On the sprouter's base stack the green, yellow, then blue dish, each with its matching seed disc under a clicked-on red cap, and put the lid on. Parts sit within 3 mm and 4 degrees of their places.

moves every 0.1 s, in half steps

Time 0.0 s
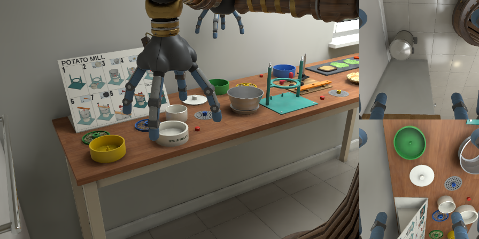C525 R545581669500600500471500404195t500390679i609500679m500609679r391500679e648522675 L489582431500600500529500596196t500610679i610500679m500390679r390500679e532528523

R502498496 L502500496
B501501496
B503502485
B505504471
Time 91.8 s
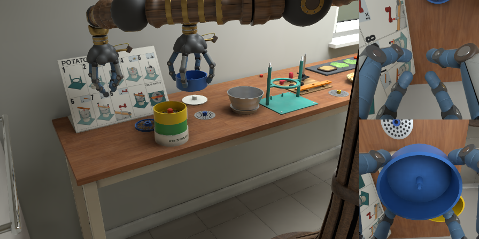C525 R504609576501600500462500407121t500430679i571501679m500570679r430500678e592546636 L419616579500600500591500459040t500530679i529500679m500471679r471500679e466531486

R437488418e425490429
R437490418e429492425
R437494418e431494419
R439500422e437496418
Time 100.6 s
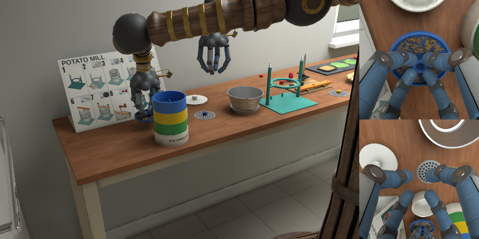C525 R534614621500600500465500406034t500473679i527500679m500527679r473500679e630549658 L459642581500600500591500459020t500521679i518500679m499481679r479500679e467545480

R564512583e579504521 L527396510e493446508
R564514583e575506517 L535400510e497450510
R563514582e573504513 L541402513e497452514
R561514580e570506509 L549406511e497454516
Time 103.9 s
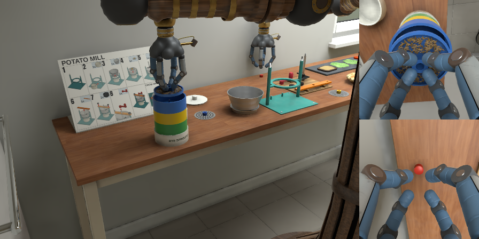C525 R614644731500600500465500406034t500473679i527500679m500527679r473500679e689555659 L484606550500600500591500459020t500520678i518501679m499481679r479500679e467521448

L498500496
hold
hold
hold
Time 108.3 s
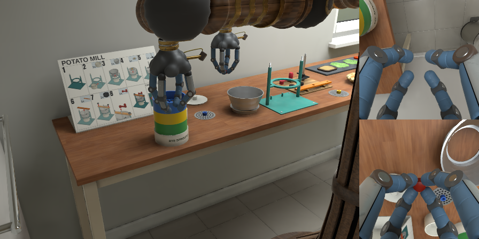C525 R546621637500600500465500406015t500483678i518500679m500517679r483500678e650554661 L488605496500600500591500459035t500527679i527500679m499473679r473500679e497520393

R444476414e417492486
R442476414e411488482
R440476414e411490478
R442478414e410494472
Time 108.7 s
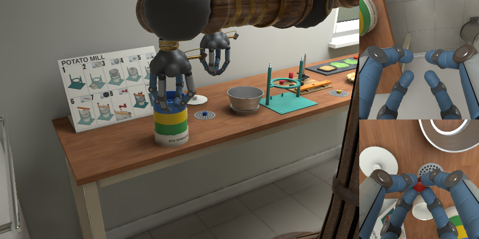C525 R532616617500600500465500406015t500483678i518500679m500517679r483500678e631552658 L488605496500600500591500459035t500527679i527500679m499473679r473500679e497520393

R442478416e412494468
R442478416e412490464
R442478414e413488460
R442478414e413490454
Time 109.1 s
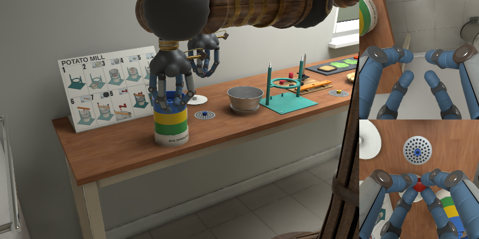C525 R519611598500600500465500406015t500483678i518500679m500517679r483500678e612549650 L488605496500600500591500459035t500527679i527500679m499473679r473500679e497519393

R442480414e415488450
R442480414
R442482414
R442482416
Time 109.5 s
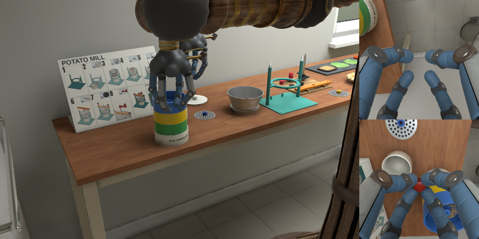C525 R504607578500600500465500406015t500483678i518500679m500517679r483500678e594547637 L488605496500600500591500459035t500527679i527500679m499473679r473500679e497519393

R440482414e423482431
R440484414e423480425
R442490414e431486423 L504498500
R445496418e437492422
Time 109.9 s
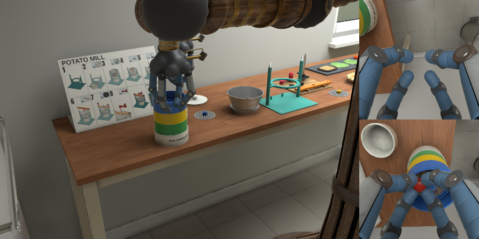C525 R490605559500600500465500406015t500483678i518500679m500517679r483500678e577543621 L488605496500600500591500459035t500527679i527500679m499473679r473500679e497519393

R451500426500500502500e445494424
R467510450
R486516475
R498510494
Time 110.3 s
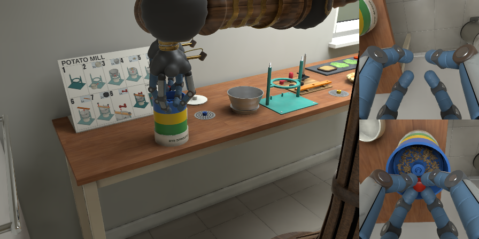C525 R483607549500600500465500406015t500483678i518500679m500517679r483500678e569543609 L488605496500600500591500459035t500527679i527500679m499473679r473500679e496519394

R504502500i482499490r517501491
hold
R502498500
R502498500
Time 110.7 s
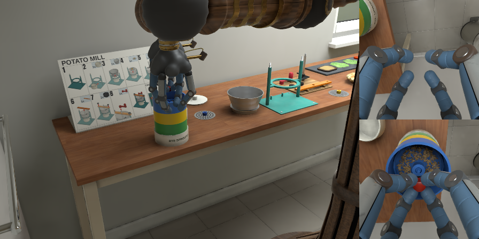C525 R483607549500600500465500406015t500483678i518500679m500517679r483500679e569543609 L488605496500600500591500459035t500527679i527500679m499473679r473500679e496519393

hold
R506498502 L504498500
hold
R506498502
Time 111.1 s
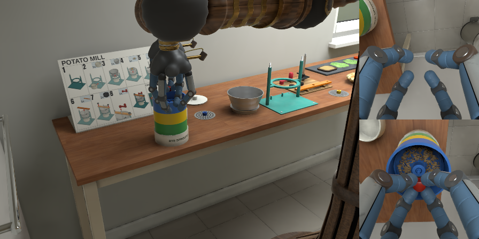C525 R484607549500600500465500406015t500483678i518500679m500517679r483500679e569544610 L488605496500600500591500459035t500527679i527500679m499473679r473500679e496519393

L504498500
L504498500
hold
R504504500
R502512502
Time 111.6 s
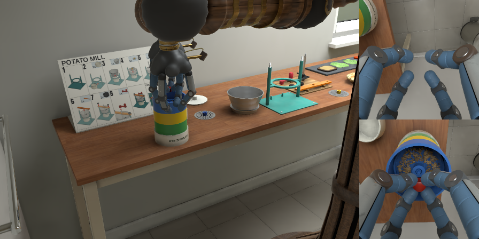C525 R484608550500600500465500406015t500483678i518500679m500517679r483500679e570544610 L488605496500600500591500459035t500527679i527500679m499473679r473500679e496519394

R502524502
R502536500e499514490
R504536500e497512490
R504524500
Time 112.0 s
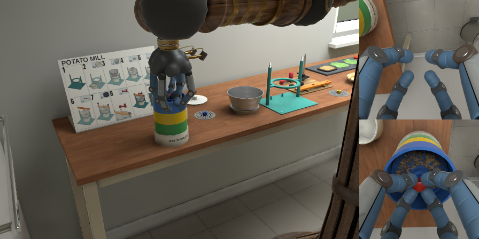C525 R484616550500600500465500406015t500483678i518500679m500517679r483500679e570546609 L488605496500600500591500459035t500527679i527500679m499473679r473500679e496519394

R504516500
R504508500
R504506498
hold
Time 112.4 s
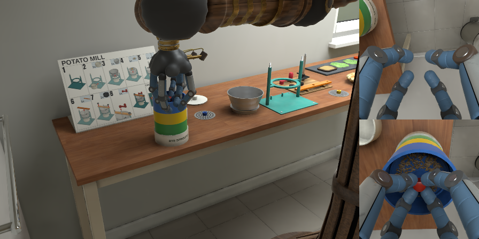C525 R484618550500600500465500406015t500483678i518500679m500517679r483500679e570548609 L488605496500600500591500459035t500527679i527500679m499473679r473500679e496519394

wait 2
R504500500t500506497i491500495m500491495r509500495
R504502500t500499500i499500500m500499500r501500500
Ri501500500m500501500r499500500
R502496500t500499500i501500500m500501500r499500500
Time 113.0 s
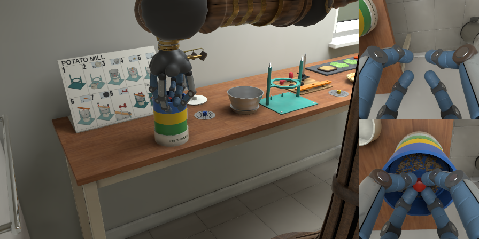C525 R484619550500600500465500406018t500481679i519500679m500519679r482500680e570549609 L488605496500600500591500459035t500527679i527500679m499473679r473500679e496519394

R502490500t500499499i502500499m500502499r498500499
R504486500t500504498i494500497m500493497r507500497
R504486500t500513494i481500490m500481490r519500490
R504486500t500520489i470500482m500470482r530500482
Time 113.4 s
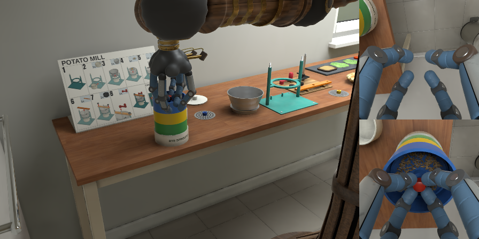C525 R484616550500600500465500406016t500482678i518500678m500517678r483500679e570548609 L488605496500600500591500459035t500527679i527500679m499473679r473500679e496519394

R504490498t500522487i468500479m500468479r532500478
R502494498
R502498500
R504500500
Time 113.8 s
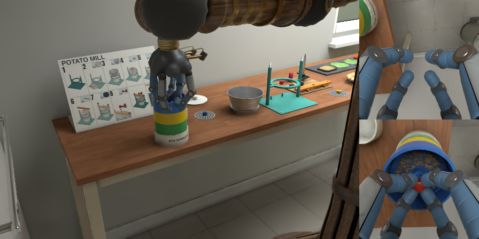C525 R483615550500600500465500406014t500483678i517500678m500516678r484500678e570547609 L488605496500600500591500459035t500527679i527500679m499473679r473500679e496519394

R504506500
R504510500
R504514500
R504516500
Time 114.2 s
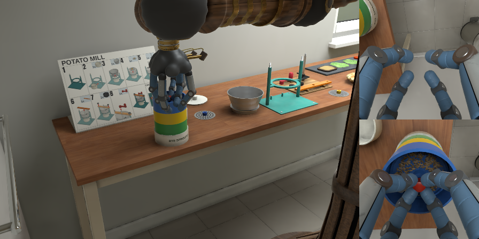C525 R484618550500600500465500406014t500483678i517500678m500516678r484500678e570549609 L488605496500600500591500459035t500527679i527500679m499473679r473500679e496519394

R504516500
R502516500
R502518500
R504520500
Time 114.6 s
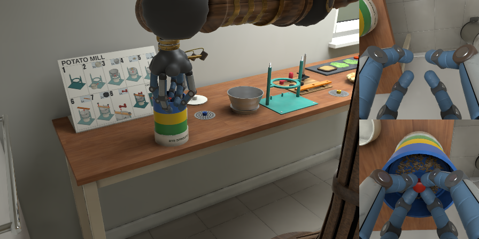C525 R484620550499600500465500406013t500483678i517500678m500516678r484500678e570550609 L489605496500600500591500459035t500527679i527500679m499473679r473500679e496519394

R504520500
hold
hold
R504512500
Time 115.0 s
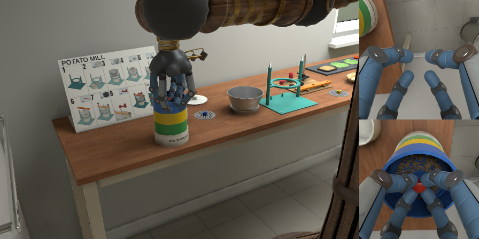C525 R483620550499600500465500406013t500483678i517500678m500516678r484500678e570550609 L488605496500600500591500459035t500527679i527500679m499473679r473500679e496519394

R504504500e496496496
R504498500
R504492500
hold
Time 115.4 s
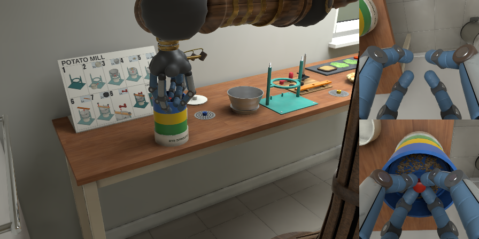C525 R483619550500600500465500406013t500483678i517499678m501516678r484501678e570549609 L488605496500600500591500459035t500527679i527500679m499473679r473500679e496519394

hold
Ri468502478m498469478
hold
hold
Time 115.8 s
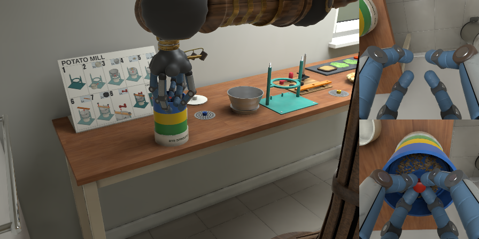C525 R484619550500600500465500406013t500483678i517499678m501516678r484501678e570549609 L488605496500600500591500459035t500527679i527500679m499473679r473500679e496519394

R502490500
R504482500
R504472500
R504466500
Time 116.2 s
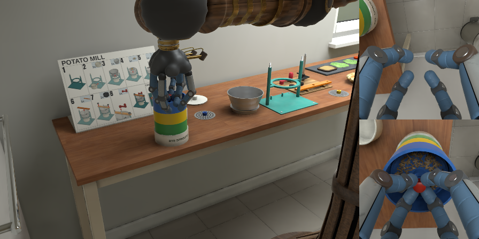C525 R484615550500600500465500406013t500483678i517499678m501516678r484501678e570547610 L488605496500600500591500459035t500527679i527500679m499473679r473500679e496519394

R504466498
R504474498m497469479r531498479
R502496500
R502518500
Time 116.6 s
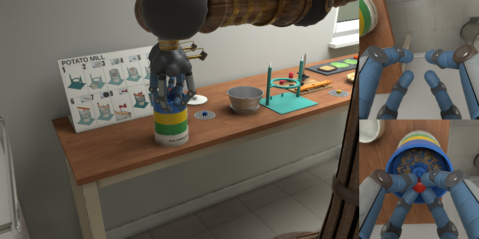C525 R484611550500600500465500406013t500483678i517500678m501516678r484500678e570546610 L488605496500600500591500459035t500527679i527500679m499473679r473500679e496519394

R502530500e497510492
R504528500
R504522500
R504518500t500516491i476501485m498476485r524499485
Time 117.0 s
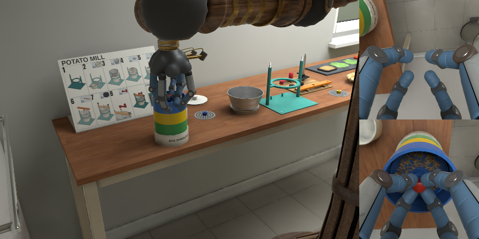C525 R483617550500600500465500406013t500483678i517500678m500516678r484500678e570548609 L488605496500600500591500459035t500527679i527500679m499473679r473500679e496519394

R504512500t500505497i491500496m500491496r509500496
R504506500t500499500i501500500m500501500r500501500
Ri501500500r499500500
R504496500t500499499i501500499m500501499r499500499
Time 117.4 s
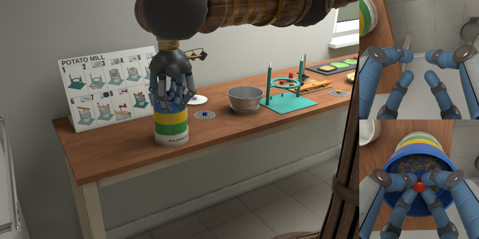C525 R484619550500600500465500406018t500481679i519500679m500518679r482500679e570549609 L488605496500600500591500459035t500527679i527500679m499473679r473500679e496519394

Rt500498499i501500499m500501499r498500499
R502494498i502500499m500502499
hold
R504494500i501500500r499500500
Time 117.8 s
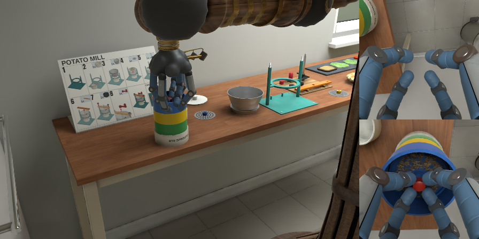C525 R483619550500600500465500406021t500479678i521500678m500520678r480500678e570549609 L488605496500600500591500459035t500527679i527500679m499473679r473500679e496519394

R504492500t500499501i501500501m500502501r498500500
R504486500t500500501i500500501m500500501r501500501
R504484500t500503501i497500501m500497501r504500501
R502486500t500504500i496500500
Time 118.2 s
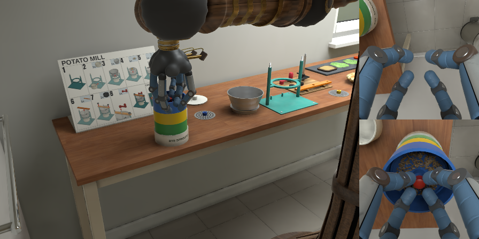C525 R484616550500600500465500406021t500480679i521500679m500521679r480500679e570548609 L488605496500600500591500459035t500527679i527500679m499473679r473500679e496519394

R502490498t500505500i495500500m500495500r506500500
R504494498t500505500i495500500m500495500r506500499
R504496500t500504500i495500500m500495500r506500499
Rt500505500i495500500m500495500r506500500
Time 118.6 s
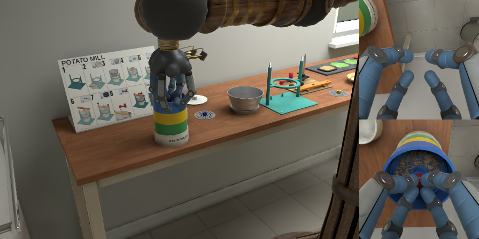C525 R483615550500600500465500406010t500486679i515500679m500515679r487500679e570547609 L488605496500600500591500459035t500527679i527500679m499473679r473500679e496519394

Rt500505500i494500500m500495500r505500500
Rt500505500i494500500m500494500r506500500
R504502500t500506499i493500499m500493499
R504504500t500504498i494500497m500494497r507500497
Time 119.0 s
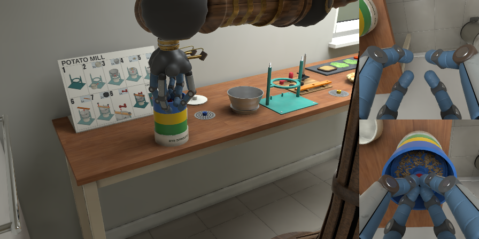C525 R483615550500600500465500406004t500488681i512500681m500512681r489500681e570548609 L488605496500600500591500459035t500527679i527500679m499473679r473500679e496519394

R504506500t500507496i491500495m500491495r510500495
R504512500t500509495i488500493m500488493r513500493
R504520500
R504530500m500487493
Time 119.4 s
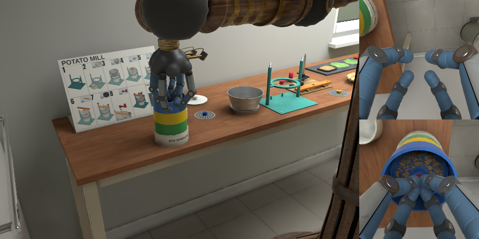C525 R484616550499600500465500406003t500489680i512500680m500512680r490500681e570548609 L488605496500600500591500459035t500527679i527500679m499473679r473500679e496519394

R504536500t500510495i486500493m500486493r514500492e495510490
R504542500i485500492m500485492r516500491
R504542500t500511494i484500491m499484491r517500490
Rt500508496i488500494m499489494r513500494
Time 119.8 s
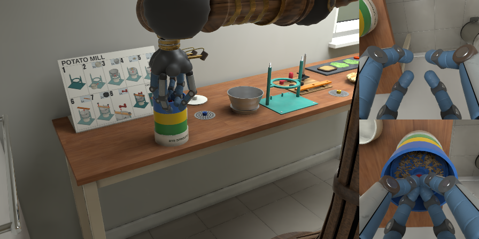C525 R484616550499600500465500406002t500489680i512500680m501511680r490500680e570547609 L489605496500600500591500459035t500527679i527500679m499473679r473500679e496519394

Rr512500494
hold
R504540500
R504530500
R504518500
R504508500t500503497i494500496m499495496r506500496
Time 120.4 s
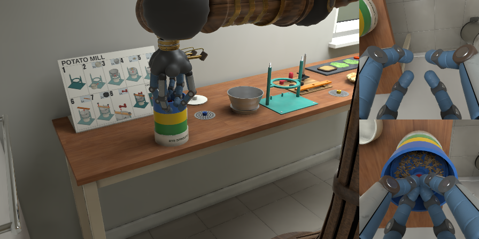C525 R483616550499600500465500406002t500489680i512500680m501511680r490500681e570548609 L488605496500600500591500459035t500527679i527500679m499473679r473500679e496519394

R504500500t500495499i504500498m499504498r495500498
R504498500t500488500i511500499m499512499r484500501
Rt500489499i511500499r487500499
Ri508500500r492500499
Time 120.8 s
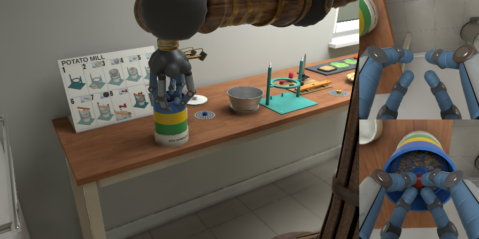C525 R483616550500600500465500406021t500479679i519500679m500520679r479500680e570548609 L488605496500600500591500459035t500527679i527500679m499473679r473500679e496519394

Rr498500499
R504502498
R504506500
R504510500
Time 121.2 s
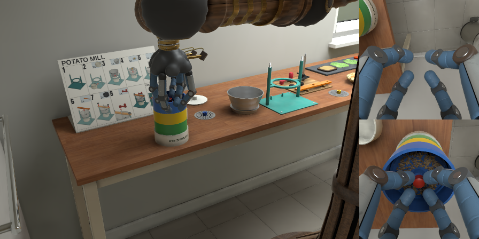C525 R484617550500600500465500406027t500477678i523500679m500523679r477500679e570548609 L488605496500600500591500459035t500527679i527500679m499473679r473500679e496519394

R502510500t500502500i498500500m500496499r503500500
R502508498t500504500i496500500m500494499r505500500
R504504498i496500500m500495500r505500500
R504502500t500504500i495500500m500495500r505500500
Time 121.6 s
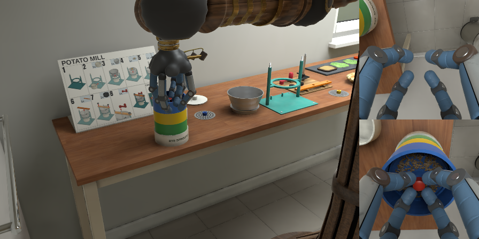C525 R484619550500600500465500406019t500480679i520500679m500519679r481500679e570549609 L488605496500600500591500459035t500527679i527500679m499473679r473500679e496519394

Rt500499500i495500500m500495500r503500500
R504498500t500502499i497500498m500496498r504500498
Rt500507496i489500493m500488493r512500493
R504496500t500513493i482501489m500482489r520500488
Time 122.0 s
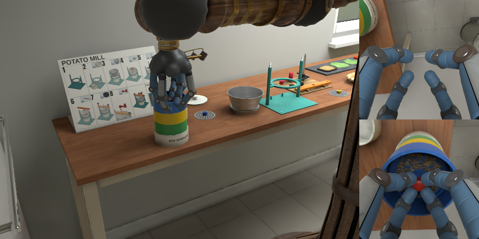C525 R484619550500600500465500406016t500481678i518499678m500516679r483500679e570549609 L488605496500600500591500459035t500527679i527500679m499473679r473500679e496519394

R504494500
hold
Ri483500490m500483490
R502496500
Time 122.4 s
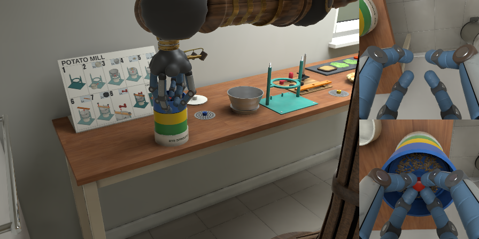C525 R484618550500600500465500406015t500482678i518500678m500516678r483500679e570549609 L488605496500600500591500459035t500527679i527500679m499473679r473500679e496519394

hold
hold
R504500498
R504504498t500508496i488500493m500488493r513500493
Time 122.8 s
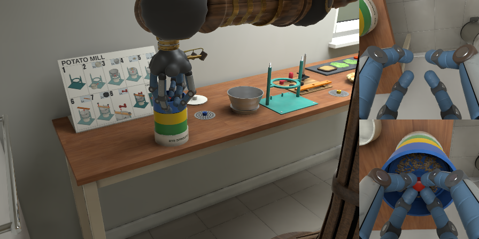C525 R483619550500600500465500406015t500482678i518500678m500516678r483500679e570549609 L488605496500600500591500459035t500527679i527500679m499473679r473500679e496519394

Rt500503499i496500498m500496498r505500498
Rt500499500i501500500m500501500r499500500
R504498500t500499500i501500500m500501500r499500500
R504496500t500498500i502500500m500502500r498500500
R504484500t500498499m500502499r498500499
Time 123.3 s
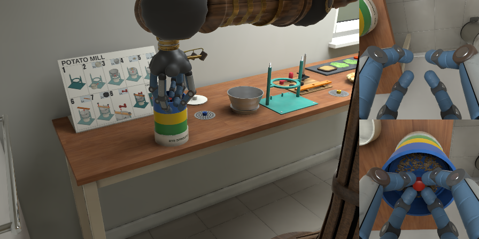C525 R484618550500600500465500406020t500479678i520500678m500519679r481500679e570549609 L488605496500600500591500459035t500527679i527500679m499473679r473500679e496519394

R504470502t500494500i505500500m500507500r493500500
R505450508i506500500m500508500r492500500e496472504
R511440521i506500500e499464512
R519454551
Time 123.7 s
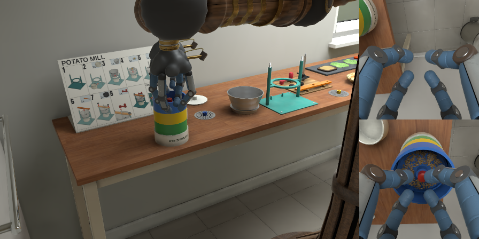C525 R485608553499600500465500406033t500474678i526500678m500526678r473500679e571544612 L488605496500600500591500459035t500527679i527500679m499473679r473500679e496519394

R526478582t500499500
R533498601
R535508603e546506557
R533514601e546504553
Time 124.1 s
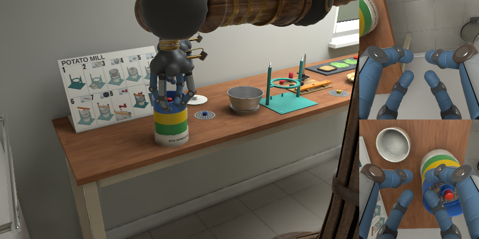C525 R491608576499600500465500406034t500473678i527500678m500527679r473500679e581544626 L488605496500600500591500459035t500527679i527500679m499473679r473500679e496519394

R531516598e549508549
R531518598e545510543
R533518599e547510541
R533522599e546512537
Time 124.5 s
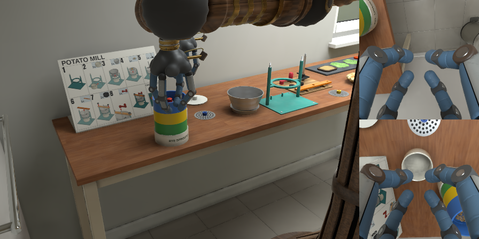C525 R498612598500600500465500406034t500473678i527500678m500527679r473500679e593546637 L488605496500600500591500459035t500527679i527500679m499473679r473500679e496519393

R533524599e544512533
R531526598e542512529
R531530596e544514527
R532532594e539516523
